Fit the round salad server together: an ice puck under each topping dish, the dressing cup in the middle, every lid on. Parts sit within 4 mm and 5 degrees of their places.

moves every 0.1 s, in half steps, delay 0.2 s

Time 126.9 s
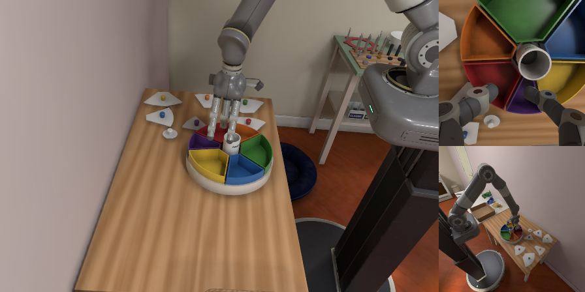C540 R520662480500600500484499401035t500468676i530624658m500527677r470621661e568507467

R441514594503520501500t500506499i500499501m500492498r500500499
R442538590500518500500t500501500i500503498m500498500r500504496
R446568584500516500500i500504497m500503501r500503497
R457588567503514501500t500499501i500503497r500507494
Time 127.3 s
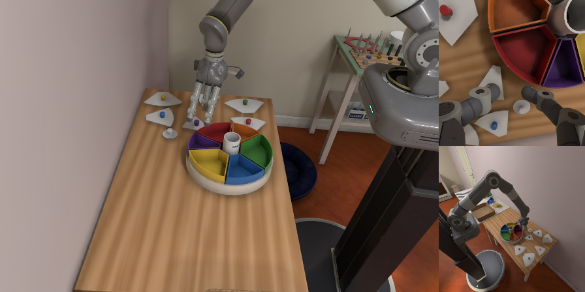C540 R507663501500600500469500405028t500471675i530622660m500523677r470619662e562517476

R474592543503510501500
R487574519
R496544506501502504500
R497518499
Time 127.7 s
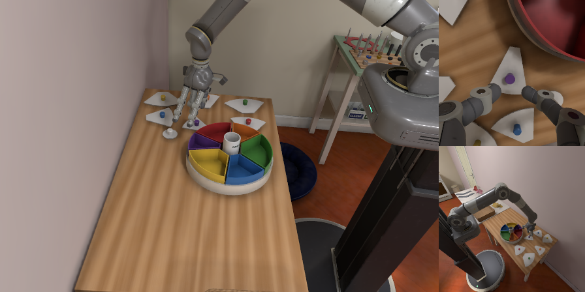C540 R498678515501600500459500409029t500472676i530624658m500524678r470620661e554538484

R499506498
hold
hold
hold
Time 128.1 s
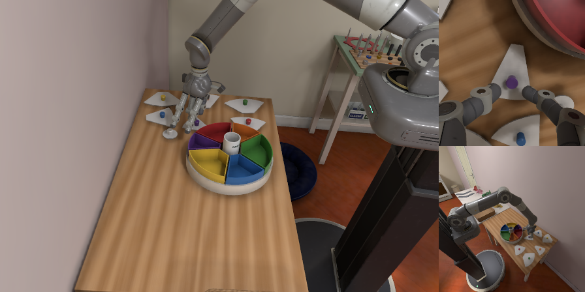C540 R496687517500600500458500409030t500472676i530624657m500525678r470624658e553543486

R502504499
R503510501
R501518502
R500524500t500504500m500496500
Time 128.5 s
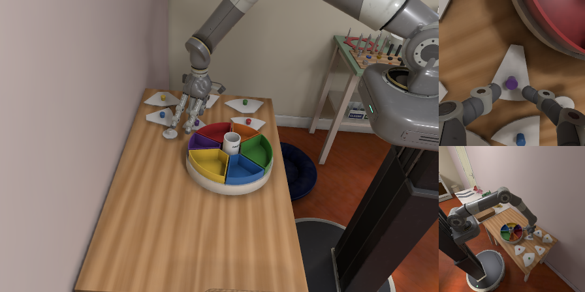C540 R497688517500600500458500409030t500472676i530624657m500525678r470624658e553543486

R502524499t500505500
R500518500t500505500m500495500
R500512500t500505500m500495500
R500508500t500505500m500495500
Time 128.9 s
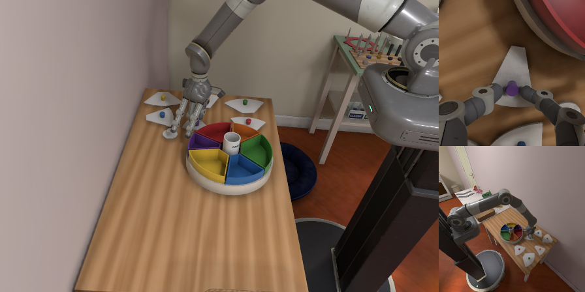C540 R497693517500600500458500409023t500475676i530624657m500522678r470624658e552547486

R500504500t500501500m500499500
Rt500502499i500498502m500496498r500499501
Rt500503499i500493506m500495498r500496503
Rt500504499m500494498r500494505
R500500500i500492506r500494505
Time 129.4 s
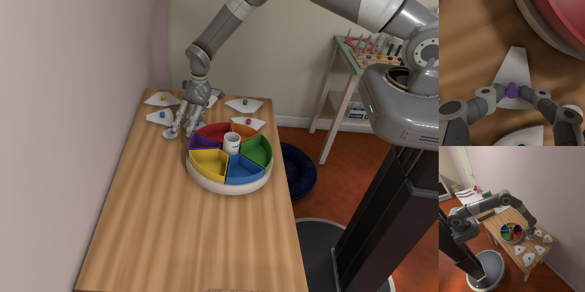C540 R497694517500600500458500409018t500478676i530624657m500520678r470624658e552548487

R500492500i500493505r500493506
R500480500i500493505
R500450500i500493505r500497502
R502422495500498500500r500500499e514438485
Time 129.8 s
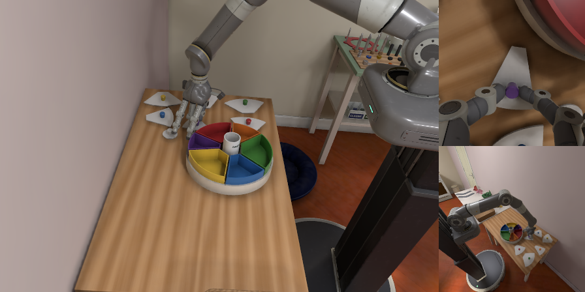C540 R497694517500600500458500409018t500478676i530615664m500520678r470617663e552548487

R504410475500494500500e518424473
R508416449499488498500r500497502e519424464
R511442416499480498500r500494504e514434453
R514470394499476498500e507448445
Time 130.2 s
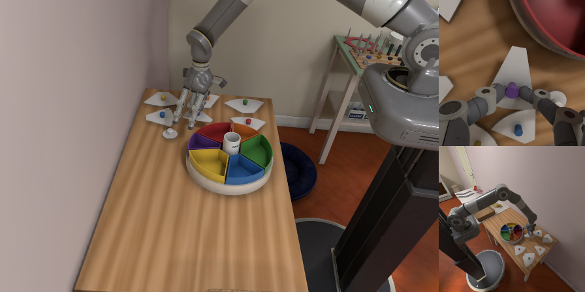C540 R497681516499600501459500409018t500478676i530609669m500520678r470613666e555535483

R516490380499474498500
R518498380500472500500
R517506389500474500500
R514510404499478498500
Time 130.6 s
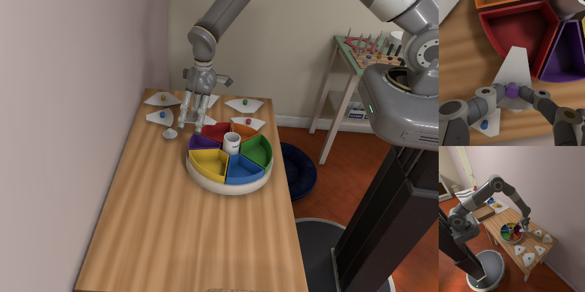C540 R500670493500600500476500403018t500478676i530609669m500519678r470608669e557523472

R510512437499486498500
R506512468499494498500
R502508489
R499502498498498501500
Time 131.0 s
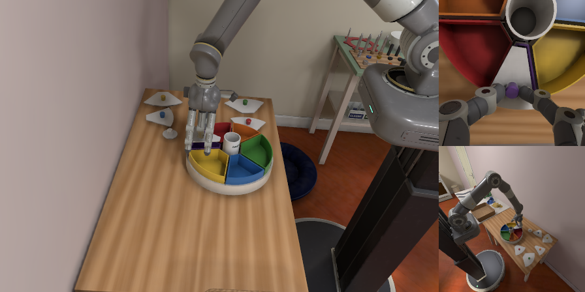C540 R503672472500600501493501400018t500478676i530608669m500520678r470608669e556520462

hold
hold
R500506500504500501500
R500512500506500500500
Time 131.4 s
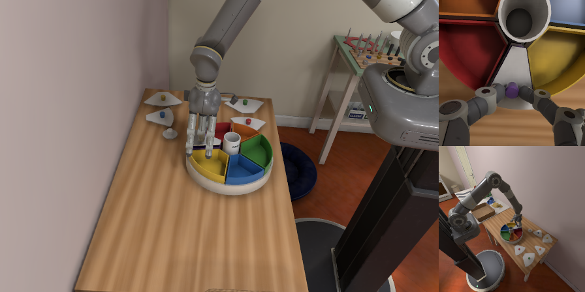C540 R504673471500600500494500400018t500478676i530608669m500519678r470608669e556520462

R501514497
R500514500503498501500t500503499m500496499
R501510502t500501500m500499500
R503506501502500499500t500499500m500501500
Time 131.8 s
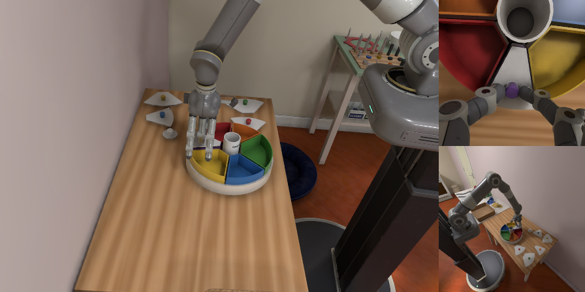C540 R504675470500600503494503400018t500478676i530608669m500520678r470608669e555522459

Rt500498500m500502500
Rt500497500m500502500
hold
Ri500503498r500503498
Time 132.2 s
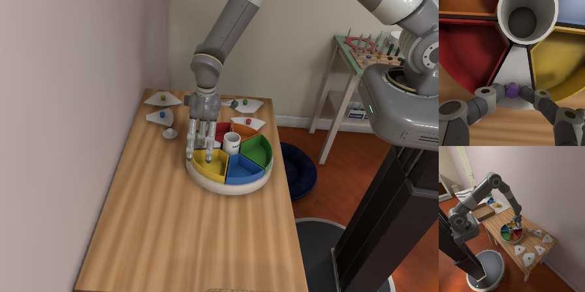C540 R504677471500600504495504400020t500477676i530608669m500521678r470608669e554523458

R499500498i500509493r500509494
Ri500512491r500513491
Ri500511491r500512491
Ri500508494
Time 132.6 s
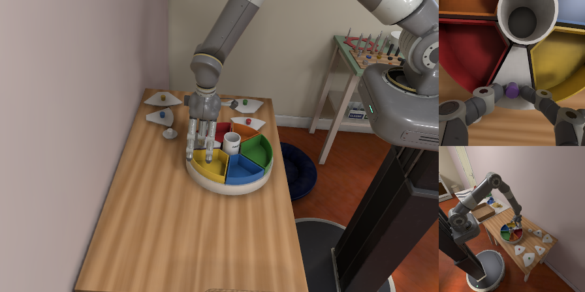C540 R504677471500600504495504400024t500475676i530611667m500522678r470611667e554523458

Ri500505496r500503497
Rr500504496
Ri500501499
R500498500
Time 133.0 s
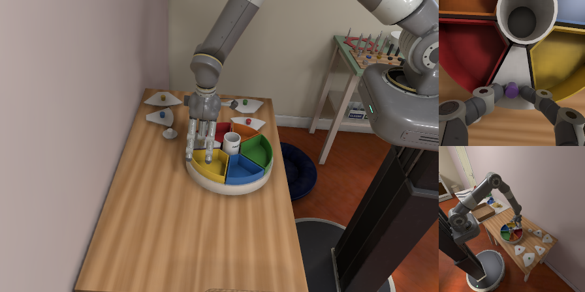C540 R504677471500600504495504400024t500475676i530624658m500522678r470621661e554523458

R500488500r500503497
R500476500t500497500m500504500
R500468500
R501466502m500503500r500503497
R501478510500502500500
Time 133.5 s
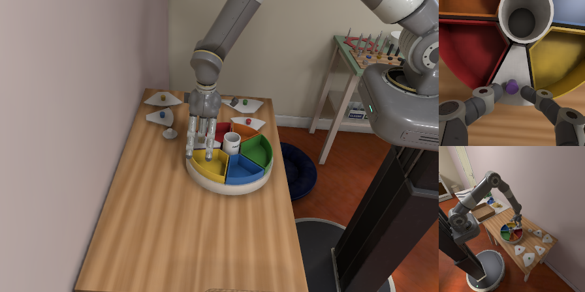C540 R504673471500600504495504400026t500474676i530624657m500524678r470620661e555521458

R505494521500506500500r500503497
R514500552498512501500r500503497
R520500584498518501500r500503497
R524500608498524501500r500503497e511504557
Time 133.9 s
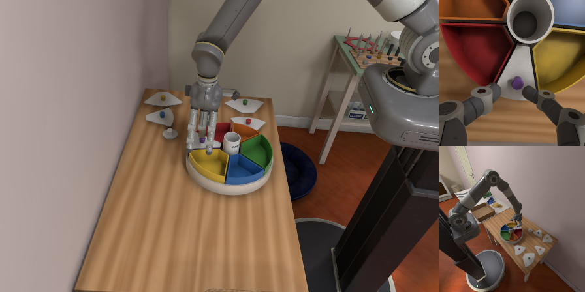C540 R505669474500600504492504400030t500472676i530624657m500526678r470618663e557517459

R525504618498526501500e511510562
R520510620498526501500
R516516621498526501500
R510526623500528500500r500506495
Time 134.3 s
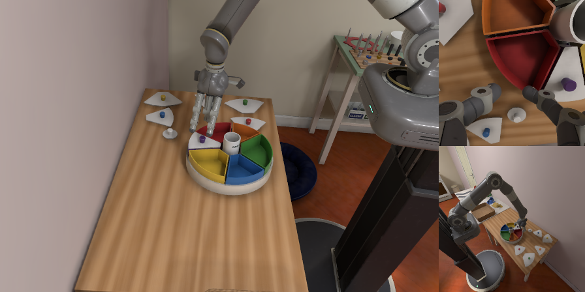C540 R510670499500600503474502404030t500472676i530624657m500526678r470616665e560518472

R501534622500528500500
R494540620500526500500
R491544621501526502500r500505496
R484544622501526502500r500505496
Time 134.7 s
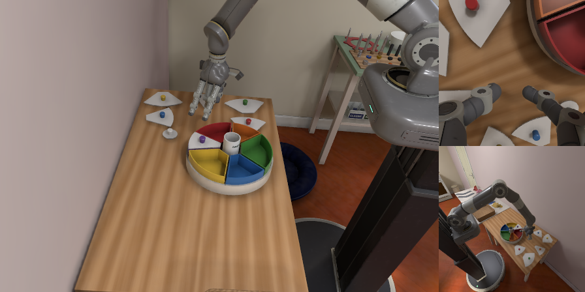C540 R511676526501600501454502411030t500472676i530624657m500526678r470618663e561528488

R479538619499526503500r500505496
R478530609501524502500r500504496
R479520594501522502500r500503497
R483510561501514502500
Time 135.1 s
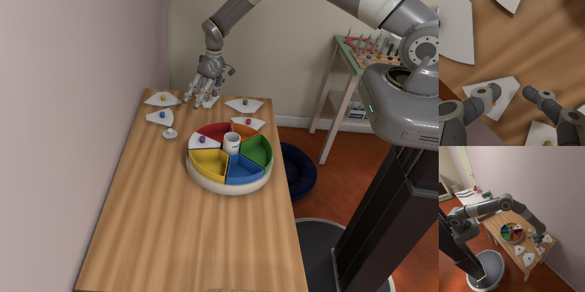C540 R508685553501600500437500423030t500472676i530624657m500526678r470622659e561547502

R492504532503506501500
R495502510503502501500
hold
hold
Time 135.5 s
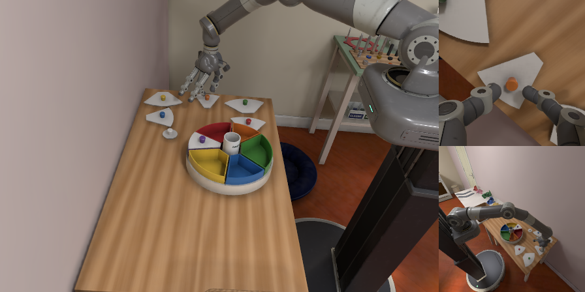C540 R505688565501600500430500429030t500472676i530624657m500526678r470624657e562562508

hold
R500508500
R500516500t500505500m500496500
R502524499t500506500m500495500
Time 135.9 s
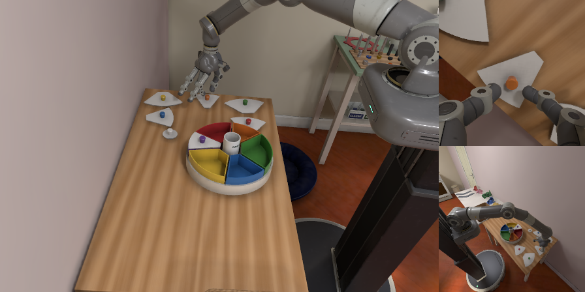C540 R505688565500600500430500429030t500472676i530624657m500526678r470625657e562562508

R500524500t500506500m500495500
R500520500t500506500m500495500
R500514500t500506500m500495500
Rt500502499m500498499
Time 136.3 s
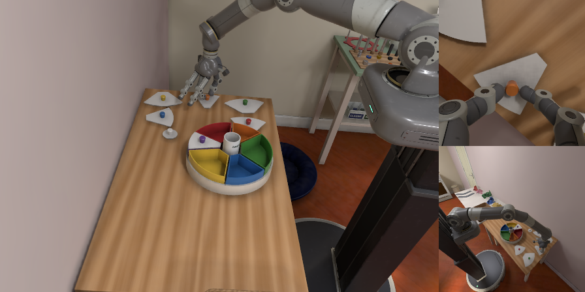C540 R505693565500600500430500429021t500477676i530624657m500522678r470625657e562566508

Rt500503498i500496503m500494497r500496503
Ri500493506r500493506
Ri500492506m500494498r500493506
Ri500492506m500495499r500493506
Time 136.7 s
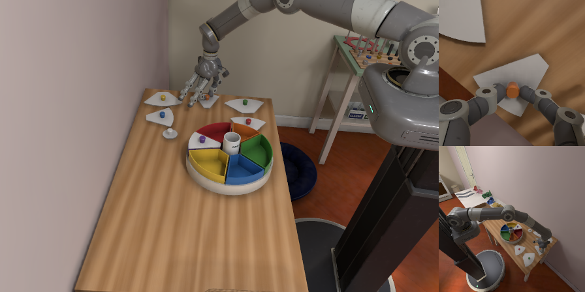C540 R505694565500600501430500429018t500479676i530622659m500520678r470622659e562567508

R502494499i500492506r500492506
R501480497
R503448490498502501500i500494504e498446488
R509422478498504501500m500494498r500497502
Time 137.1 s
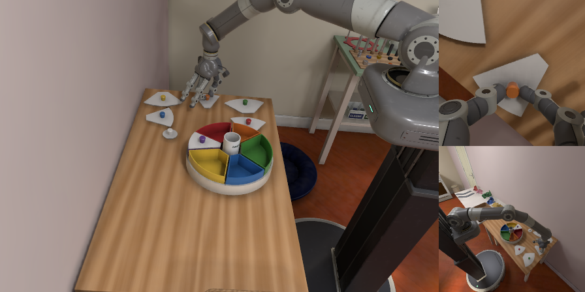C540 R505694565500600500430500429018t500479675i530614665m500521678r470615665e562567508

R521420455500510500500
R532428432499514498500r500497502
R540448412499516498500
R547472397499520498500
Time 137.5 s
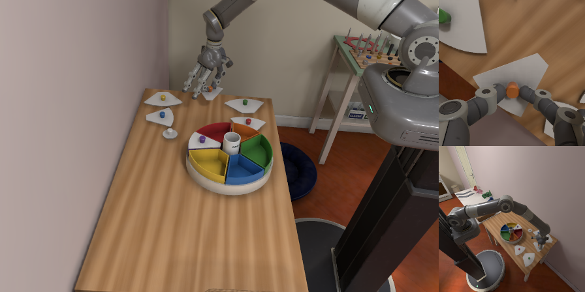C540 R508678557499600500426500433018t500479675i530608669m500520678r470610668e562549504

R551490390499522498500
R552496387499522498500
R552500387499520498500
R552500387499520498500
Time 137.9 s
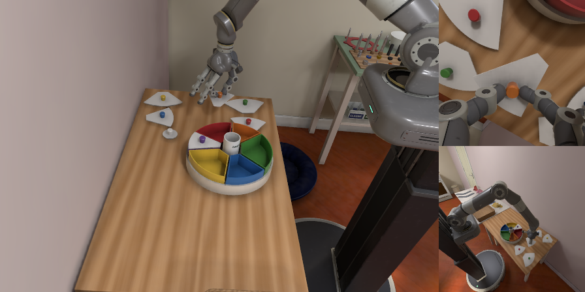C540 R519672534499600501416500445018t500479675i530608669m500520678r470609669e564528492

R551500390499522498500
R551500390499522498500e500464439
R549500395497520499500e502470442
R544500405497518499500e503474453
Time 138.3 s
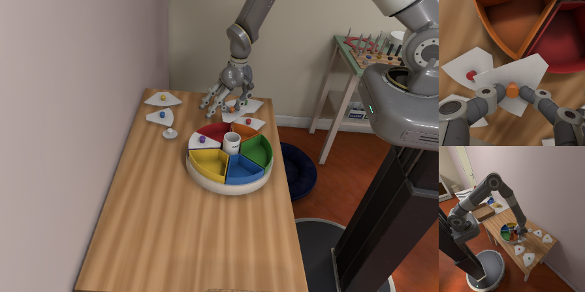C540 R531672509500600501408500460018t500479675i530608669m500520678r470609669e565516480

R533502430499514498500
R519504462
R507504485499502498500
hold
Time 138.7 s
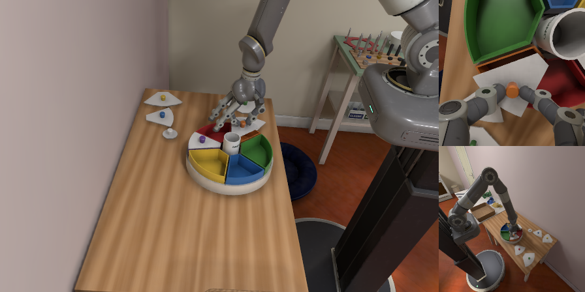C540 R539673491500600501404501471018t500479675i530608669m500520678r470609669e565511468

R500502500498500501500
R500500500
hold
hold
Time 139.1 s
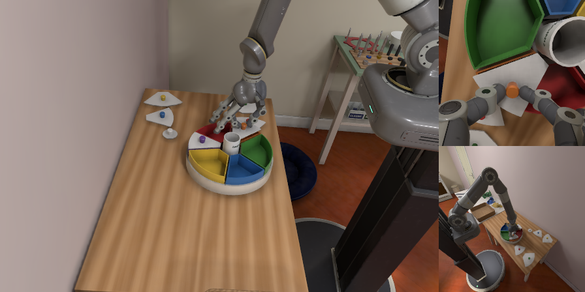C540 R540673490500600500404500472018t500479675i530608669m500520678r470609669e565511468

R499504498
R502510499
R502514499500502500500
R500514500
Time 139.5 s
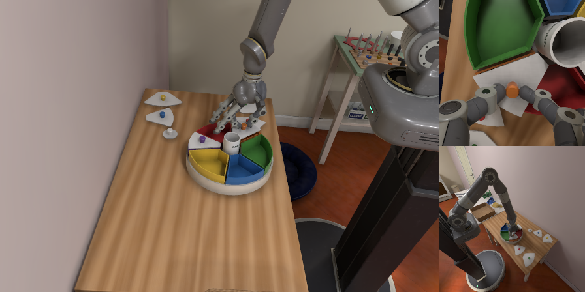C540 R540674490500600500404500472018t500479675i530608669m500520678r470609669e565511468

R500512500t500501500m500497499
R500508500t500499500m500501500
Rt500498500m500502500
Rt500498500m500502500
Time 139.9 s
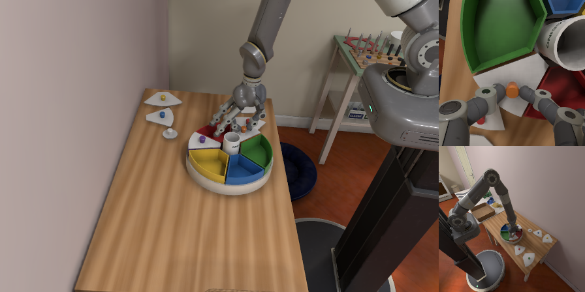C540 R540677490500600500404500473018t500479676i530608669m500521678r470609669e563513470

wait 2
Rt500498500i500507496r500507495
Ri500511492r500511492
Ri500512491r500513491
Ri500509493r500510492
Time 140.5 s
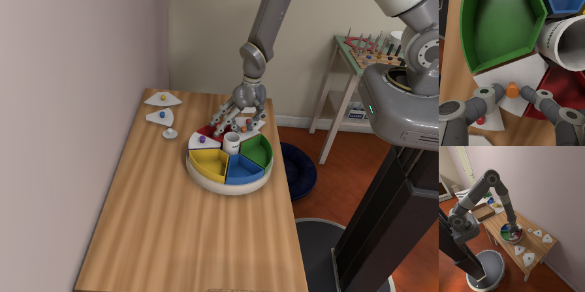C540 R540677490500600500404500473023t500476676i530612667m500523678r470611667e563514470

Ri500506495
Ri500503497r500503498
Ri500501499r500504496
R500498500r500503497
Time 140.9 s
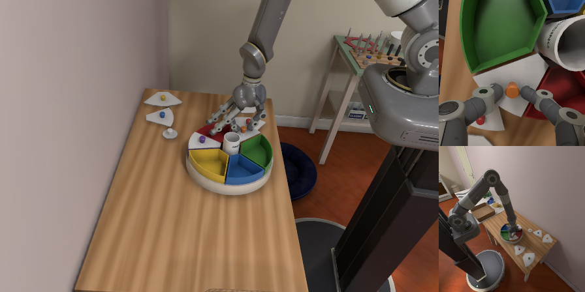C540 R540677490500600500404500473024t500475676i530624658m500523678r470621660e563514470

R500488500i500503497
R500476500t500497500i500504496m500503500
R500468500
R503468501i500503497
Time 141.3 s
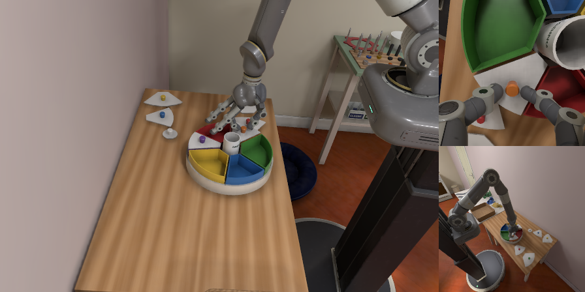C540 R540675490500600500404500473024t500475676i530621660m500523678r470624657e564513470

R505480513
R508494529
R511502557i500503497
R518506583500502500500
